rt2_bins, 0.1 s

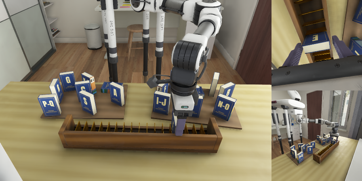R 849 -78 838, 1 0 -100, -95 32 -1, 76. Base. Camera 1212 -307 1259, -78 21 -59, 27 96 -2

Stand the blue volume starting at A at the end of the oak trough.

0 128 128 132 128 128 128 79 128 128 128
